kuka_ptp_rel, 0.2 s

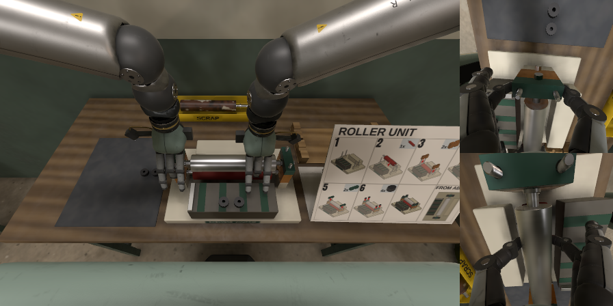R joints 126 18 -122 123 -56 18 11, 418 -71 93, 0 0 -100, -100 0 0, 42, tips 0 -30 144, 23 85 143, 0 29 146, -23 88 141. L joints 126 30 -121 127 -66 19 2, 415 147 109, -1 5 -100, 100 0 -1, 72, tips 0 48 145, 23 -78 145, 0 -42 146, -23 -81 144. Torso joints 712. Base. Head 0 55. Camera 128 1 558, 57 0 -82, 0 -100 0

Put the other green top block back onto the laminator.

R: GRIP(27.1)
R: SET_thumb({thumb_x 0.0, thumb_y -9.4, thumb_z 5.7})
R: SET_middle({middle_x 0.0, middle_y 11.7, middle_z 11.5})
L: PTP_REL {A1 -0.10, A2 -0.01, A3 -0.06, A4 -0.02, A5 0.03, A6 -0.11, A7 -0.03}
L: GRIP(57.8)
L: SET_thumb({thumb_x 0.0, thumb_y 10.9, thumb_z 4.4})
L: SET_middle({middle_x 0.0, middle_y -12.6, middle_z 10.6})
